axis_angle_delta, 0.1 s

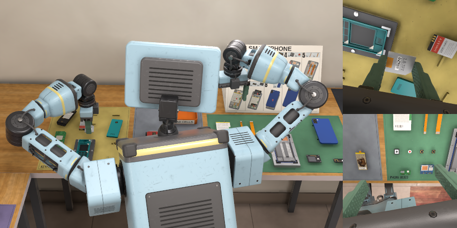R 329 -281 244, 0 0 -100, 0 -100 0, 110. L 493 247 66, 1 0 -100, 98 -18 1, 43. Base. Camera -1095 317 1370, 76 -20 -62, -24 -97 2

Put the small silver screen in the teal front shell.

right position: 0.0 0.0 0.0
left position: -4.0 1.9 -0.2; rotation: 0.03 0.41 -0.91 1.9; gripper: 4.1
base: 0.0 0.0 0.0
